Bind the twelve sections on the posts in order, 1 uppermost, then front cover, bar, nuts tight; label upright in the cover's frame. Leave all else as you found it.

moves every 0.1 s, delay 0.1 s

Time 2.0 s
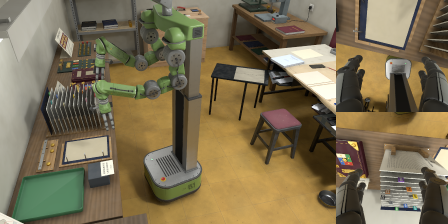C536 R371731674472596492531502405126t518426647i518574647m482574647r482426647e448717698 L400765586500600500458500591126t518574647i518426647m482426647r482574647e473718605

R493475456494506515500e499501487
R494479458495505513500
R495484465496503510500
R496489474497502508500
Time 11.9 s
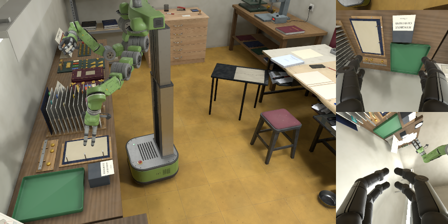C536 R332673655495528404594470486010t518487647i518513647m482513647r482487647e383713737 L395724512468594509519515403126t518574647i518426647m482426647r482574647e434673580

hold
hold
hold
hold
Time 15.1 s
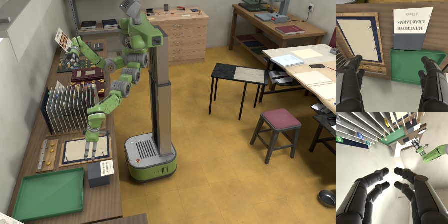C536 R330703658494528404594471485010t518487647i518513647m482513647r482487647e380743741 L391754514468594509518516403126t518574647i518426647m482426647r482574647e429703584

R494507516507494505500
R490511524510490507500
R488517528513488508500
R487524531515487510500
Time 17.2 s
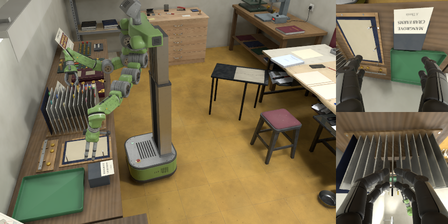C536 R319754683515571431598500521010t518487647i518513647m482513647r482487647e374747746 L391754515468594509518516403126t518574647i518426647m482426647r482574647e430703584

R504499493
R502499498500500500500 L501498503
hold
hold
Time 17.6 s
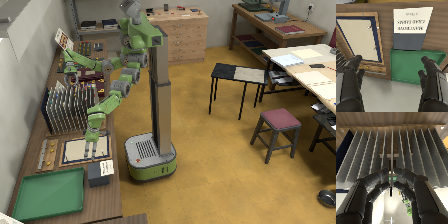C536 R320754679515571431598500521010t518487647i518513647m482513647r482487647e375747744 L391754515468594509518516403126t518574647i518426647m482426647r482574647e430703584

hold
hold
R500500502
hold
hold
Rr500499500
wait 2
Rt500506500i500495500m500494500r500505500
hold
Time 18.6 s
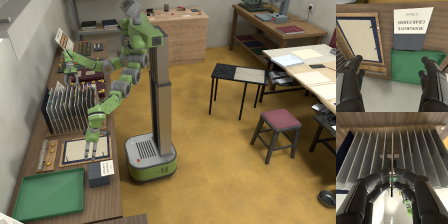C536 R320754679515571431598500521010t518487647i518513647m482513647r482487647e375747744 L391754514468594509518516403126t518574647i518426647m482426647r482574647e430703584

Rt500506500i500494500m500494500r500505500
Rt500505500i500494500m500494500r500505500
Rt500504498i500495497m500493497r500506497
Rt500512493i500482490m500480489r500520490
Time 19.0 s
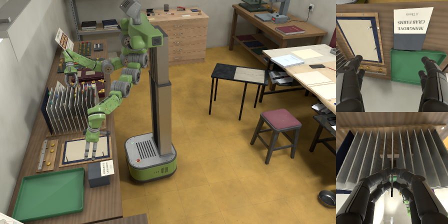C536 R320754679515571431598500521000t518493647i518507647m482508648r482491647e375747744 L391754514468594509518516403126t518574647i518426647m482426647r482574647e430703584

R499500505t500507496i500489494m500488493r500512494
R498499512t500501499i500497499m500495498r500505498
R497498518t500500499i500498499
R497498521
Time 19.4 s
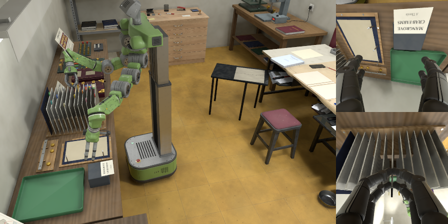C536 R320754681515571432598500521000t518494646i518506646m482508647r482492647e375747745 L391754514468594509518516403126t518574647i518426647m482426647r482574647e430703584

R497499520m500494497
R497499517
R498498512
hold
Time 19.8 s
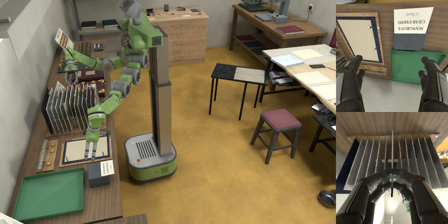C536 R318754688515571431598500521000t518493646i518506646m482508647r482492647e375746748 L391754515468594509518516403126t518574647i518426647m482426647r482574647e430703584

hold
hold
Ri500498499m500495498r500504498
Rt500498500i500502500m500500499r500500499
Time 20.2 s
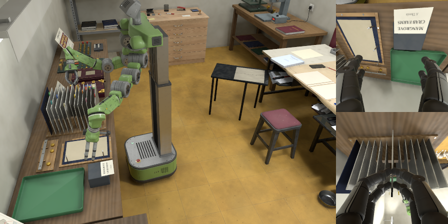C536 R318754689515571431598500521000t518493646i518506646m482508647r482492647e375746749 L391754514468594509518516403126t518574647i518426647m482426647r482574647e430703584

Rt500494501i500506501m500504500r500496500
Rt500494501i500507501m500506500r500495500
Rr500495500
Rt500498500r500497500
Rr500499500
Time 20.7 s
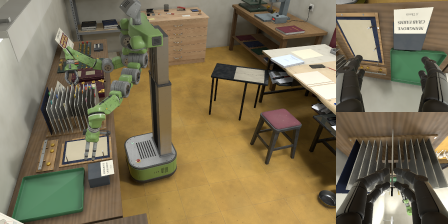C536 R318754689515571431598500521009t518487647i518513647m482513647r482487647e375746749 L391754515468594509518516403126t518574647i518426647m482426647r482574647e430703584

hold
R502501497
R503503489
R505503483
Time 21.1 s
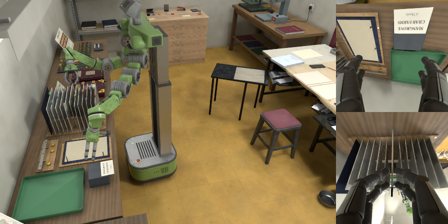C536 R318754688515571431598500521011t518486646i518514647m482514647r482486647e375746748 L391754515468594509518516403126t518574647i518426647m482426647r482574647e430703584

R505503483499500500500
R504503488
hold
hold
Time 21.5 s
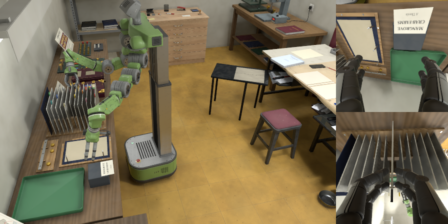C536 R319756681515571431598500521011t518486646i518514647m482514647r482486647e375748746 L391754514468594509518516403126t518574647i518426647m482426647r482574647e430703584

R501499502
hold
Rt500505500i500494500m500494500r500505500
hold
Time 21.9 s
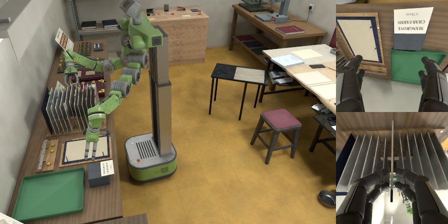C536 R319756681515571431598500521011t518486646i518514647m482514647r482486647e375748746 L391754515468594509518516403126t518574647i518426647m482426647r482574647e430703584

Rt500505500i500494500m500494500r500505500
Rt500505500m500494499r500505500
Rt500505500i500499499m500499499r500505500
Rt500505498i500490496m500491496r500508497
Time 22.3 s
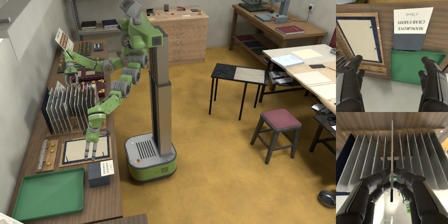C536 R320756681515571431598500521001t518492647i518509648m482509647r482491647e375748746 L391754514468594509518516403126t518574647i518426647m482426647r482574647e430703584

R502494499498500500500t500516491i500473485m500474485r500524486
R503483495494500499500t500525483i500459471m500460472r500536473
R504470490489500498500t500529480i500457467m500457467r500540468
R504460485484500497500t500528481
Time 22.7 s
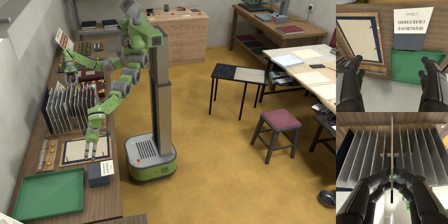C536 R320752679516567427598500521000t518494646i518507646m482507646r482493646e375747746 L391754514468594509518516403126t518574647i518426647m482426647r482574647e430703584

R505454483482500496500m500459468
R505450481480500496500
R506450481480500495500i500458469
R506450480479500495500
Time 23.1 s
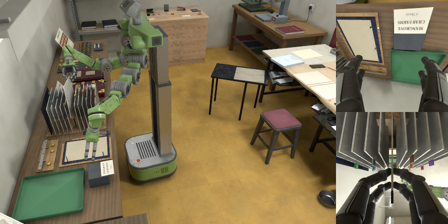C536 R322732671519546413598500521000t519494645i518507646m482507646r482493646e372745745 L391754514468594509518516403126t518574647i518426647m482426647r482574647e430703584

R506451480479500496500
R506451480479500496500
R506450480479500496500
R506450480479500495500
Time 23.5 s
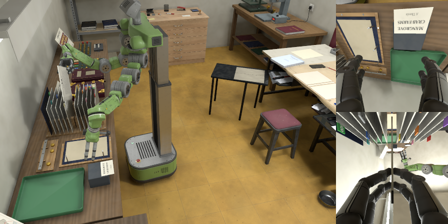C536 R324711661521520404598500522000t519494645i518507646m482507646r482493646e370744743 L391754514468594509518516403126t518574647i518426647m482426647r482574647e430703584

R506451480480500495500
R506451480480501495500
R508453478480501494500
R512455476480502492500
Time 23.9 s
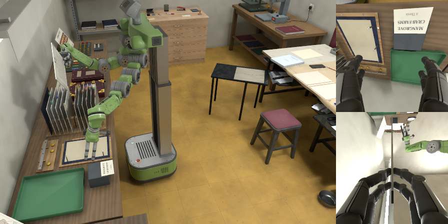C536 R326690652521492403598499522000t519494645i518507646m482507646r482494646e369742739 L391754514468594509518516403126t518574647i518426647m482426647r482574647e430703584

R518465474484504489500
R525477472489506485500
R529491473494506483500
R531501476499506482500
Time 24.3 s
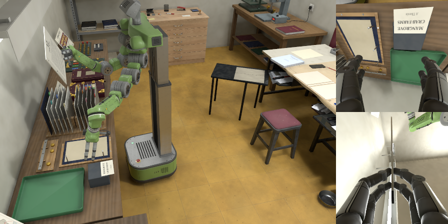C536 R333677640512471405598486517000t519495645i518507646m482507646r482494646e374744732 L391754514468594509518516403126t518574647i518426647m482426647r482574647e430703584

R531508479501506481500
R531510479502506481500
R531510479503506481500
R532509479503505482500
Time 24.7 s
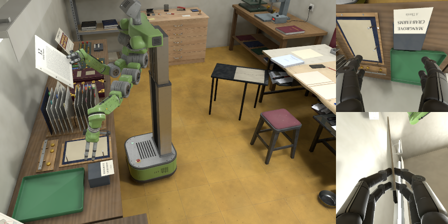C536 R345681630496472404591460508000t519495645i518508646m482507646r482494646e388748731 L391754514468594509518516403126t518574647i518426647m482426647r482574647e429703584

R531510479502505482500
R531510478502506482500t500525483i500457467m500457466r500538470
R531510478503506482500
R531510479503506482500
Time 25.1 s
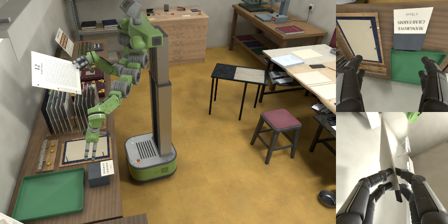C536 R358685620482480404578437499000t519496644i518508647m482508647r482494645e399748731 L391754514468594509518516403126t518574647i518426647m482426647r482574647e429703584

R530512479503506482500
R530515478502505482500
R530520478501505482500
R531526478500506481500
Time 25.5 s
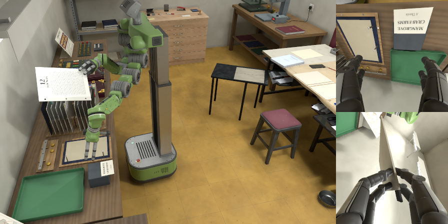C536 R371693608469492405555417490000t519496644i518508647m482508647r482494645e409744728 L391754514468594509518516403126t518574647i518426647m482426647r482574647e429703584

R530533479499506482500t500524485
R527540480498505484500
R523546482496505486500
R519550485495504489500
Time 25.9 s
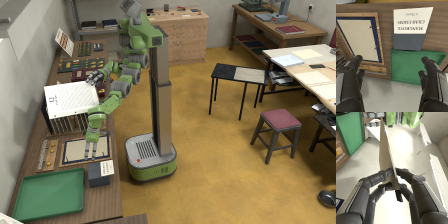C536 R382710599461499408532406487000t519496644i518508647m482508647r482494645e414747725 L391754514468594509518516403126t518574647i518426647m482426647r482574647e429703584

R516551489494503492500
R512553492493503494500i500456466r500538471
R509555494493503496500
R506555496492503497500
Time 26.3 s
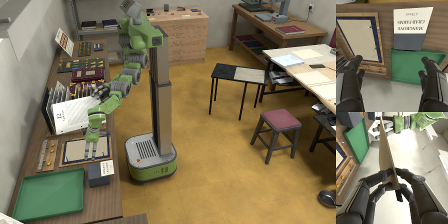C536 R387729595456496410523403493000t519496644i518508647m482508647r482494645e417755725 L391754514468594509518516403126t518574647i518426647m482426647r482574647e429703584

R504556497492502499500
R502556498492502500500
R502556499491502501500
R502557500491502501500
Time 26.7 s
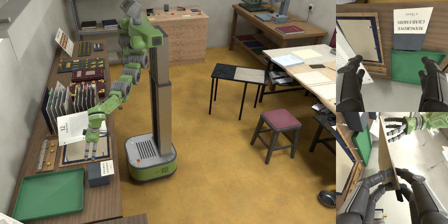C536 R388753593453488412521402502000t519496644i518508647m482508647r482494645e418765725 L391754514468594509518516403126t518574647i518426647m482426647r482574647e429703584

R502553500492502501500
R502548500493502500500
R502539500494501500500
R502529501495501500500
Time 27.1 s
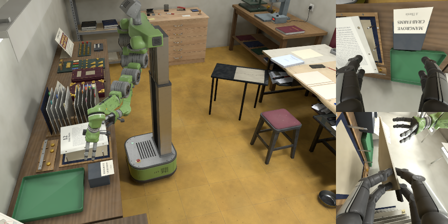C536 R389775592451479416521403512000t519496644i518508647m482508647r482494645e419770721 L391754514468594509518516403126t518574647i518426647m482426647r482574647e429703584

R501518501496500501500
hold
R500500502499500500500
Rt500523486m500456465
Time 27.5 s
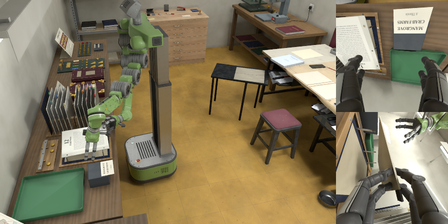C536 R389782592451476416522404515000t519496644i518508647m482508647r482494645e419767716 L391754514468594509518516403126t518574647i518426647m482426647r482574647e429703584

hold
R501498501500501501500
R501500501500503502500
R501502501501504502500
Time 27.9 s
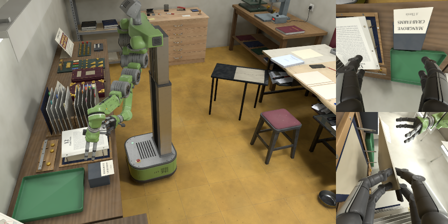C536 R389782592449476417522403514000t519495645i518508647m482508647r482494645e419767715 L391754514468594509518516403126t518574647i518426647m482426647r482574647e429703584

R501505501501504501500i500456465m500456464r500538472
R501507501
R500508501500501501500
R500508502500501501500
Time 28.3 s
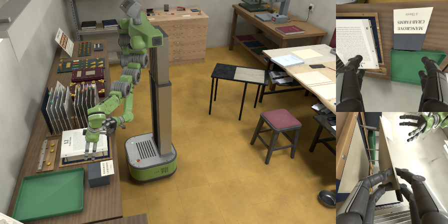C536 R389786591446477419523403511000t519495645i518508647m482508647r482494645e420765712 L391754514468594509518516403126t518574647i518426647m482426647r482574647e429703584

R500507502502501500500
R501505502504501498500
R501502502507501496500m500456463
R501499502510502495500
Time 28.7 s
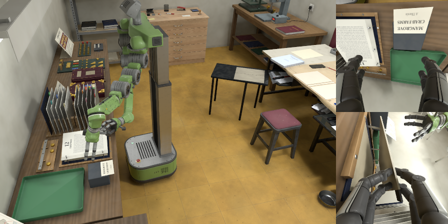C536 R389789591445482418521402507000t519495645i518508647m482508647r482494645e420765711 L391754514468594509518516403126t518574647i518426647m482426647r482574647e429703584

R501499502513502494500
R501501501515503493500
R501503501516503492500
R501506501516503491500
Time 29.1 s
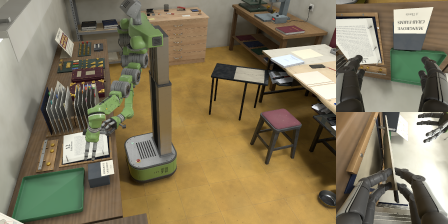C536 R389790591442507419509402485000t519495645i518508646m482507647r482494646e421767717 L391754514468594509518516403126t518574647i518426647m482426647r482574647e429703584

R501508501516504490500
R501509501515504490500
R501509501513503490500i500458467r500539470
R500508502510503491500t499526484i500459469m500458466
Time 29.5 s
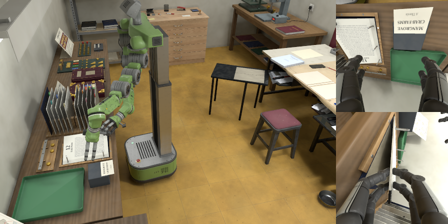C536 R389795591442532425495407465000t519493646i518506645m482506645r482493646e421764715 L391754514468594509518516403126t518574647i518426647m482426647r482574647e429703584

R500505501508503493500
R501503501505502495500
R501501501t500528483i500461470m500460467r500541468
R500501502
